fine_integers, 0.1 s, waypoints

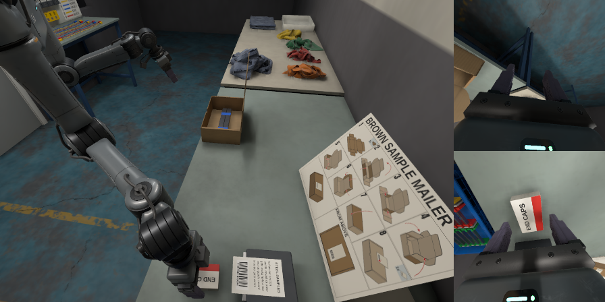R 223 -652 830, 18 -11 -98, 54 84 0, 80. L 486 215 917, 38 0 -93, 0 100 0, 60. Base. Camera 190 -833 1394, 37 62 -69, 86 -51 0
22281,-65205,82977,8309,28180,-835,7954,48616,21526,91734,42,27556,-13,5978,0,0,0

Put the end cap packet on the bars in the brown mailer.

22337,-65071,80111,8221,28201,-828,7954,48630,21572,91852,32,27613,-2,5978,-5,-40,8
